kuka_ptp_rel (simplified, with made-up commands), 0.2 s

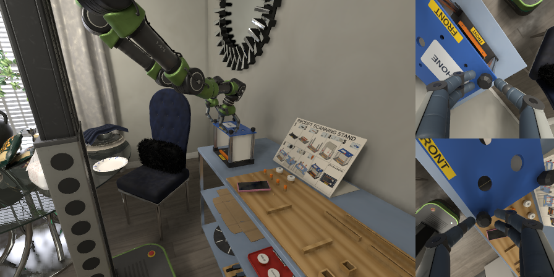R joints -20 42 45 23 -103 57, 650 4 235, 17 -12 -98, 80 -56 21, 33, tips 0 -25 146, 12 25 147, -12 24 147. L joints 1 43 45 -24 -103 -57, 693 250 235, 12 -16 -98, -57 79 -20, 33, tips 0 25 145, 12 -24 147, -12 -25 147. Torso joints 831. Base. Camera 21 -887 582, 45 83 -34, 88 -48 -2

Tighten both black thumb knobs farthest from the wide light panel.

R: PTP_REL {A1 -0.82, A2 1.31, A3 -2.34, A4 -10.55, A5 -4.54, A6 -24.50}
R: GRIP(32.9)
L: PTP_REL {A1 0.89, A2 1.45, A3 -2.69, A4 10.60, A5 -4.54, A6 24.42}
L: GRIP(33.0)
